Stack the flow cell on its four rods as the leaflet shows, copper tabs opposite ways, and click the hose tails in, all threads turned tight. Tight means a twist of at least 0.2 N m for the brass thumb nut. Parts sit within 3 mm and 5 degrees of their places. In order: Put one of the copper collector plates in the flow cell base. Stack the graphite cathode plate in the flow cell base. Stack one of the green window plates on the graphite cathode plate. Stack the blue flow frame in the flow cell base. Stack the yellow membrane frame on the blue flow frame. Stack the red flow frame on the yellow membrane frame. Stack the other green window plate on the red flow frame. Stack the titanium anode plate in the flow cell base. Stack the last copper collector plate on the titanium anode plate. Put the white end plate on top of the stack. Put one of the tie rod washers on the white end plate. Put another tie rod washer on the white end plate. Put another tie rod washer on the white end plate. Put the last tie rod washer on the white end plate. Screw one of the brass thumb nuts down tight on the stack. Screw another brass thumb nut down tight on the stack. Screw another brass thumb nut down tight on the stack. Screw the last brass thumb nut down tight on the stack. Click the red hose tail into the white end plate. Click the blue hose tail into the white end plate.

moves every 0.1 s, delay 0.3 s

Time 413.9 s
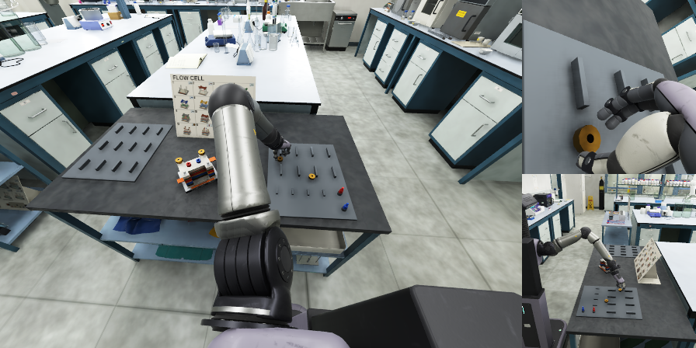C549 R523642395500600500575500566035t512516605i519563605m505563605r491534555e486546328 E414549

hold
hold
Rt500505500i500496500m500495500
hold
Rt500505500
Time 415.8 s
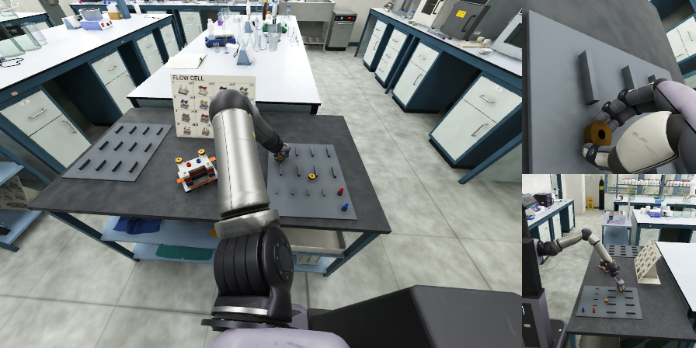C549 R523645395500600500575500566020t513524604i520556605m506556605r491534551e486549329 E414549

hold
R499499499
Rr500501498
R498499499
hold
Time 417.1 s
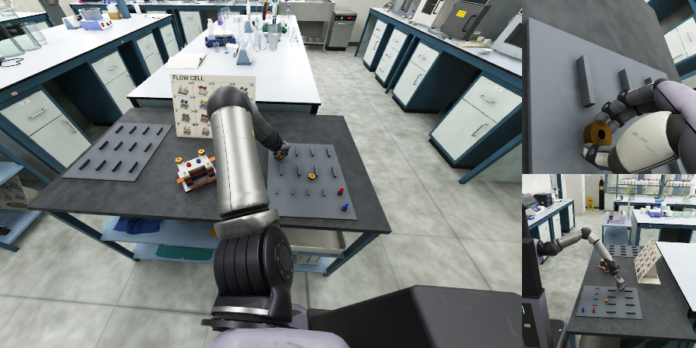C549 R522642395500600500575500566020t513524604i520556605m505556605r491536547e485547328 E414549

R441473476500506500500t500514496e467477472
R440473475500506500500
R440472476499506500500
R440473476499506500500
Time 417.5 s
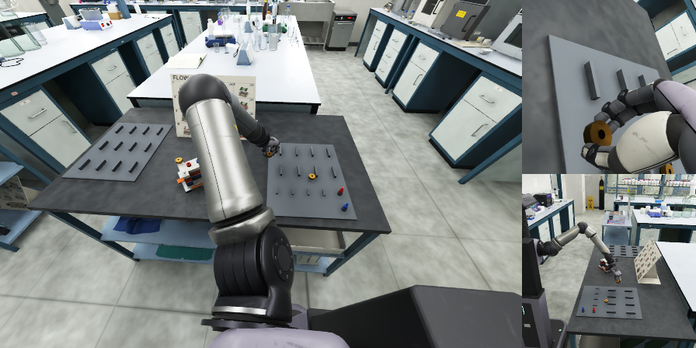C549 R508633390500600501579500561020t513524604i520556605m505556605r491536547e477540321 E414549

R439473476499506500500
R439474475500506500500
R438477475500506500500
R438482474500506500500e480498475
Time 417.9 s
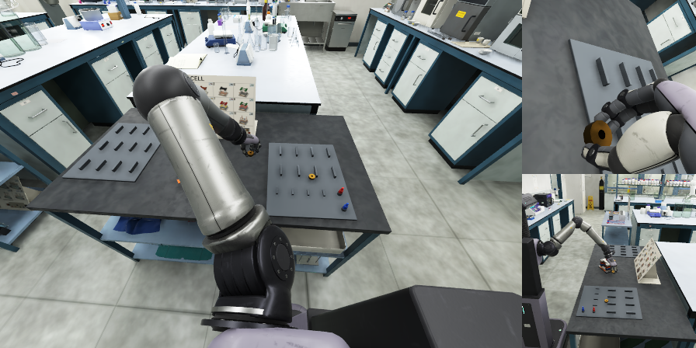C549 R488624382500600500583500556020t513524604i520556605m505556605r491536547e466533311 E414549

R437489474499506500500e481503480
R436494474499507500500e480508483
R435498474500507500500
R435500474500507500500
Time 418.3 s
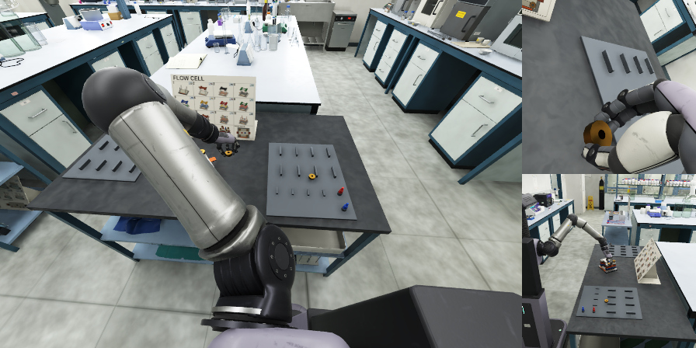C549 R467617374500600501587499550020t513524604i520556605m505556605r491536547e458530301 E414549

R436501474500506501500
R439503475500506501500
R451509479499505501500
R465513484
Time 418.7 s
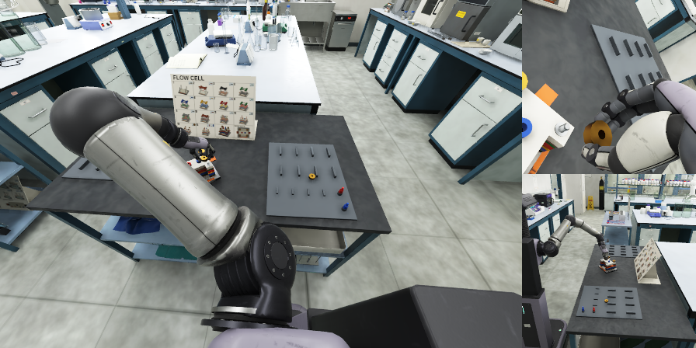C549 R445616365501600501590499543020t513524604i520556605m505556605r491536547e451534294 E414549

R481511491499502500500
R492506496500501500500
hold
hold
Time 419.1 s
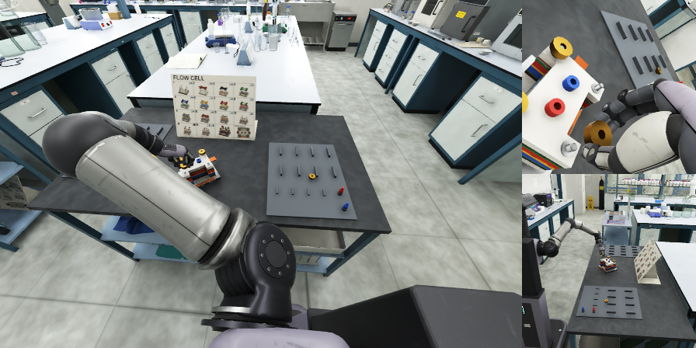C549 R430620359500600500593500538020t513524604i520556605m505556605r491536547e444541292 E414549

hold
Rt499513496
hold
R502498499
hold
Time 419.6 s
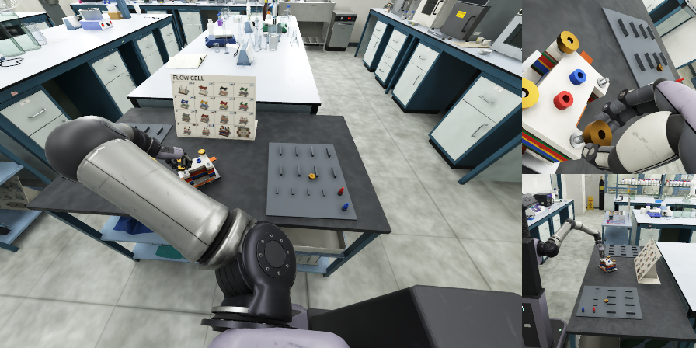C549 R428621359500600500593500537020t513524604i520556605m505556605r491536547e443543292 E414549

hold
hold
hold
R500501500
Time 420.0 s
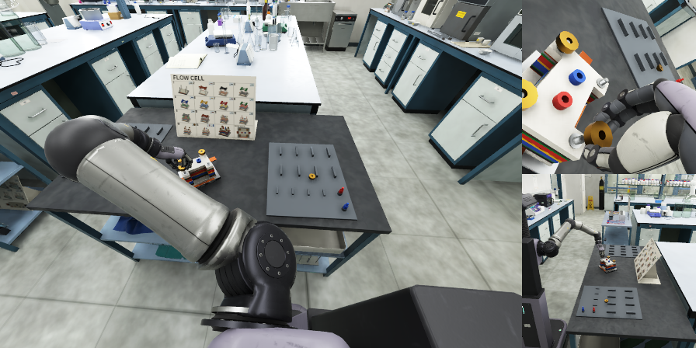C549 R428621359500600500593500537020t511524604i520556605m505556605r491536547e443542292 E414549

R500502501t502513496
R500504501
R501504500
R501504500
R501504499
R500504499
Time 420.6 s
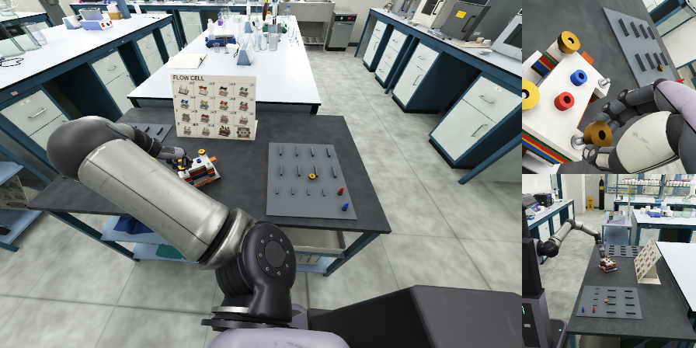C549 R428621359500600500593500537020t512524604i520556605m505556605r491536547e443543292 E414549

R500503499
R500502499
R501502499
R501502499
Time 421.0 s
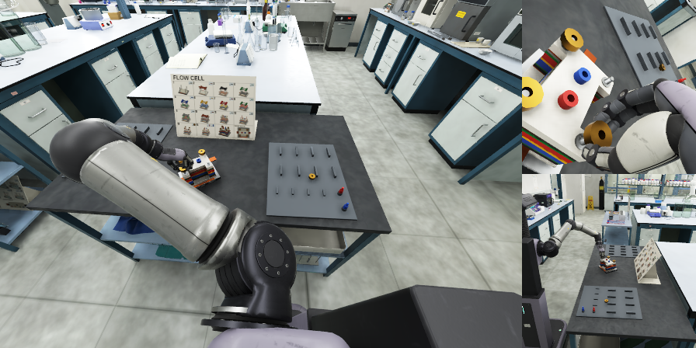C549 R428623359500600500593500537020t512524604i520556605m505556605r491536547e442544293 E414549

R501503499
R501503499
R501502499
R501501499
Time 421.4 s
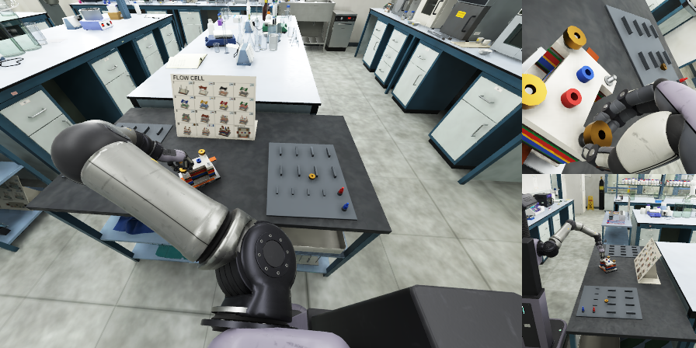C549 R428624359500600500593500537020t512524604i520556605m505556605r491536547e442545293 E414549

hold
hold
hold
Rt500510498i500496499m500494498
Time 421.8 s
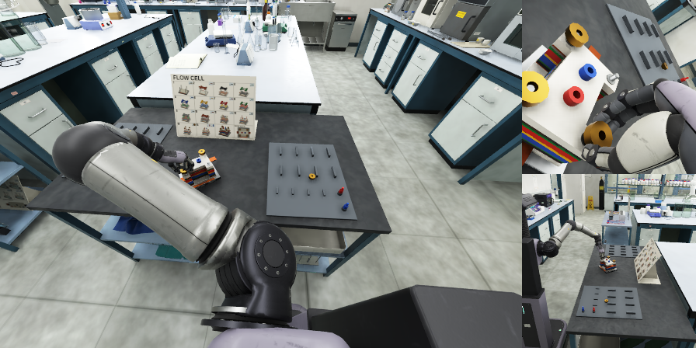C549 R428625359500600500593500537020t512523604i520555605m505556605r491536547e442545293 E414549

Rt500504499i500499499m500498499
Rt500499500i500501500m500501500
Rt500498500i500503500m500502500
Rt500497500i500504500m500504500
Rt500497500
hold
Rr500499503
R501498499m500501500r500498505
R504498500r500498507
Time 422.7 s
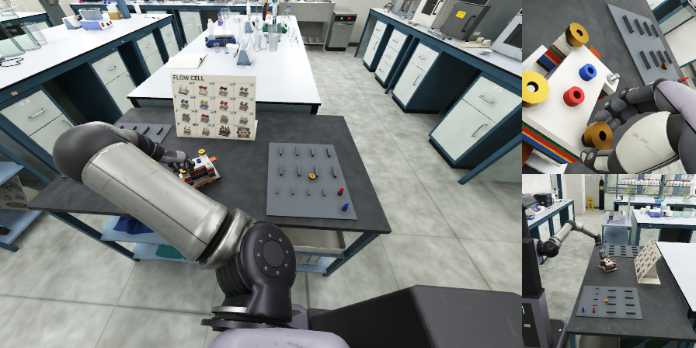C549 R428626359500600500593500537027t512520604i520559605m505559605r491536547e442546293 E414549

R507498502
R507499507r500500504
R505499511
R506500513t501502500i500501501
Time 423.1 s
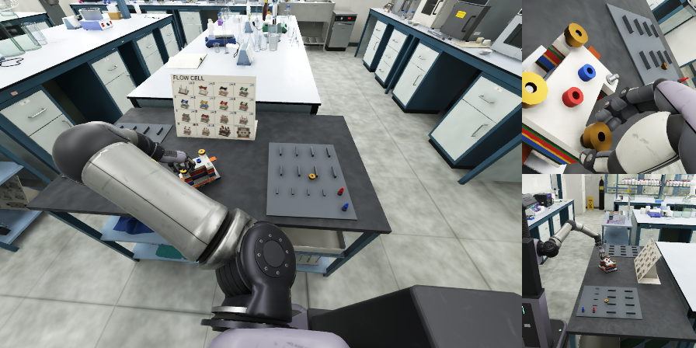C549 R429625359500600500593500537029t512519604i520560605m505560605r491534552e442545293 E414549

R509500513
R514499510t502506499
R518499506t502508499
R520499499t500509499e507489502
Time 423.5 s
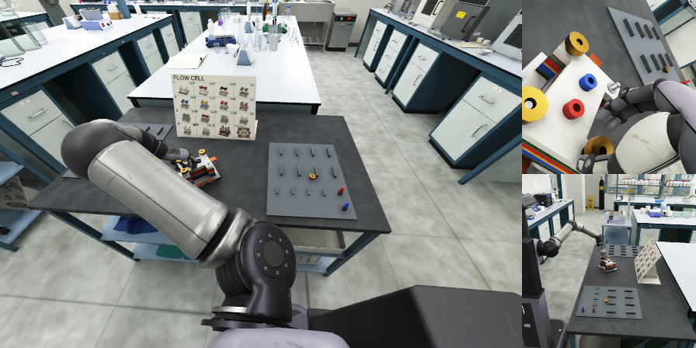C549 R431625363500600500593500537035t511513605i520561605m505561605r491534555e443546295 E414549

R519499491t498509499e505487496
R513499484
R505499479t495503499
R496499481t495500500
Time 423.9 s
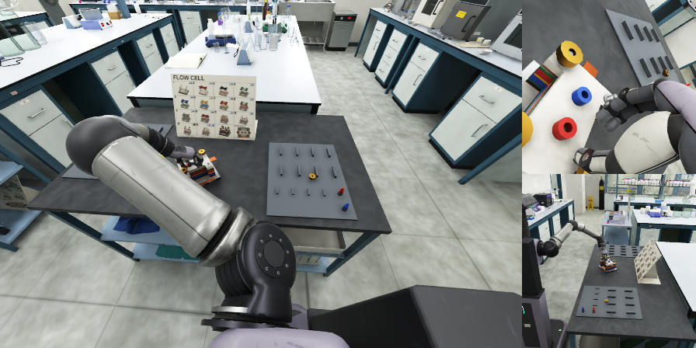C549 R436626365500600500593500537030t517518604i520561606m505561605r491534555e444545296 E414549

R489500485t496498500
R485500492t497495501
R484500497t499493501
R484500502t501491501
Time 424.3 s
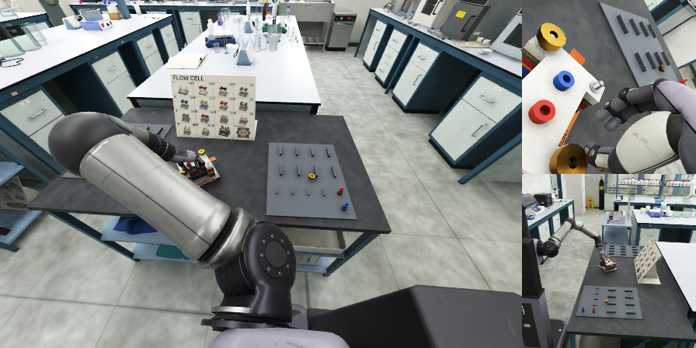C549 R437625359500600500593500537024t512525603i520561606m505561605r491534555e444541293 E414549

R486500507t503491501
R490500512t506492502
R496500515t508495501
R503499515t509499501
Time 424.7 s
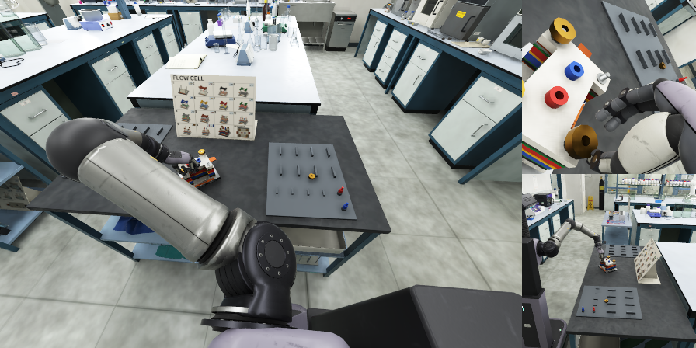C549 R432626358500600500593500537027t506521603i520561606m505561605r491534555e443543293 E414549

R509499513t507502500
R513499509t504504500
R516499505t502505500
R517499498t500506500
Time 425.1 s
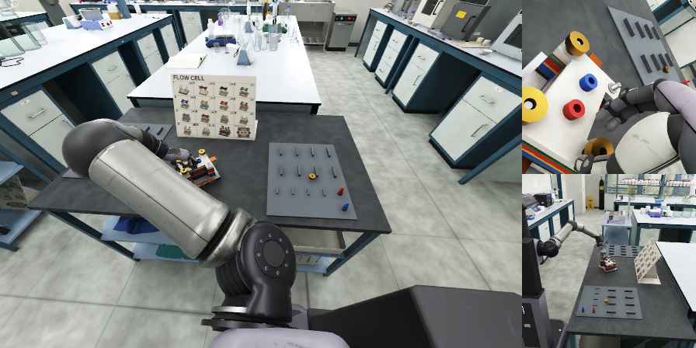C549 R431626363500600500593500537036t514512605i520561606m505561605r491534555e443546295 E414549

R517499491t497506500
R512498485t495505500
R506499480t493503500
R496499480t491500500
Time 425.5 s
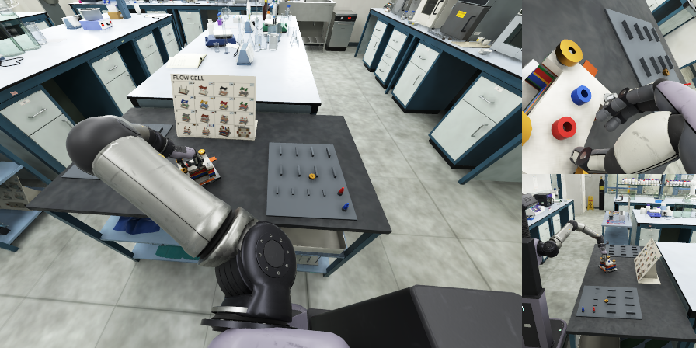C549 R436626364500600500593500537032t519516605i520561606m505561605r491534555e444545296 E414549

R488500484t492497500
R483500490t493494500
R482500496t496492500
R483500502t499490501
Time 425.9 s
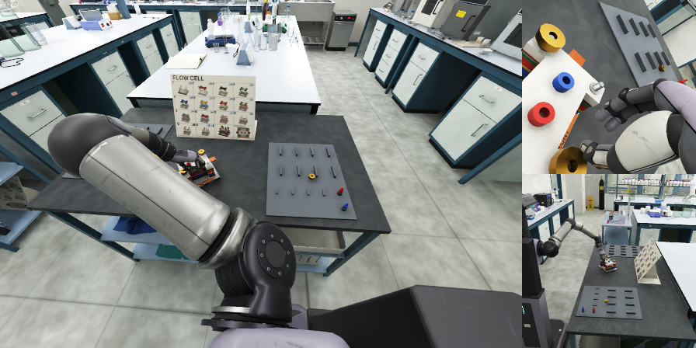C549 R437626359500600500593500537023t514525604i520561606m505561605r491534555e444541293 E414549

R486500507t502490501
R490500511t505492501
R496500514t507495501
R502500514t508499501
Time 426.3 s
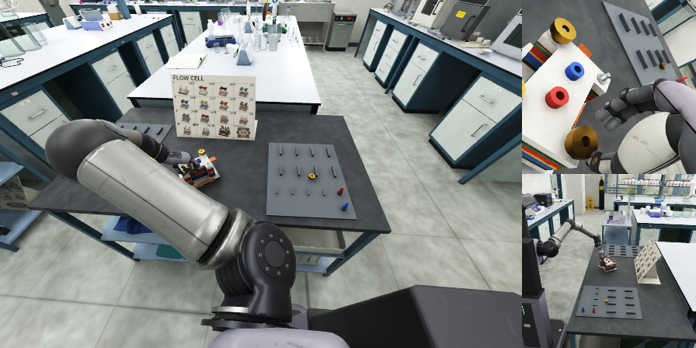C549 R432626359501600500593500537029t506519604i520561606m505561605r491534555e443543292 E414549

R508499513t507503500
R512499509t505505500
R516499506t504508499e507494506
R518499499t501509499
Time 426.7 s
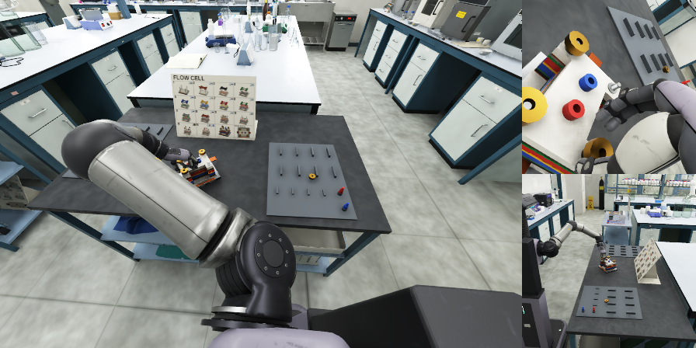C549 R431626363500600500593500537038t512510605i520561606m505561605r491534555e443546295 E414549

R518499492t499510499
R512498484t496509499
R506498479t494507500
R496499480t493503500
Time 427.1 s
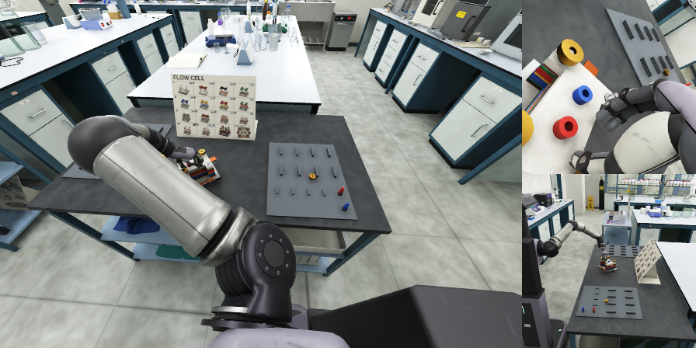C549 R436626365500600500593500537034t518514604i520561606m505561605r491534555e445545297 E414549

R489500484t493499501
R484500491t495496501
R483500496t497493501
R483500502t499490501
